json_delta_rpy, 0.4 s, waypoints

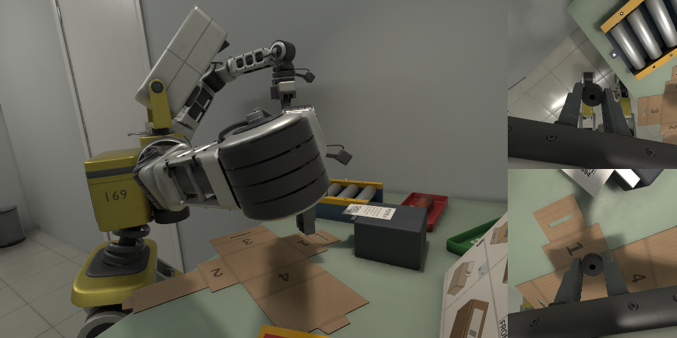R 302 -242 58, 1 0 -100, 1 -100 0, 26. L 409 91 243, -1 0 -100, -22 -98 0, 26. Base. Camera 80 -738 301, 24 95 -21, 96 -26 -9

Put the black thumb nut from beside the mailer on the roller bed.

{"right": {"position": {"x": 41.9, "y": 44.5, "z": 49.8}, "rotation": {"roll": 0.0, "pitch": 0.1, "yaw": 0.0}, "grip": 0.21}, "left": {"position": {"x": 62.8, "y": -47.1, "z": -62.2}, "rotation": {"roll": 0.0, "pitch": -0.5, "yaw": 2.3}, "grip": 0.20}}
